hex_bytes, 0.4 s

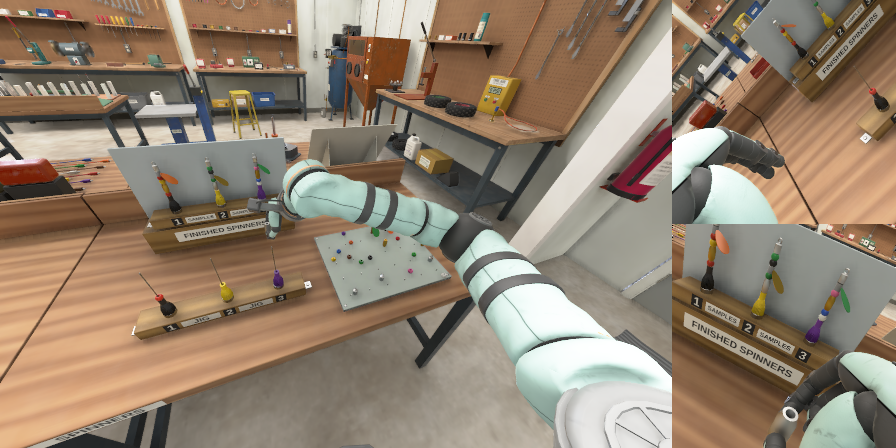R -136 342 378, -38 92 -12, -30 0 95, 4, tips 15 27 90, 15 48 92, 6 38 53. L -458 232 -2, 0 100 0, 34 0 -94, 81, tips 13 10 103, 18 -89 104, 3 -90 105. Base. Head -20 32. Camera 550, 3 63 77, 100 -5 0

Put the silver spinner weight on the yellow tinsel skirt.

C0277B9E28AE7F4695FFF8008008008008008008008008007FC800801800800800000800800800800800800800800800800800800800800
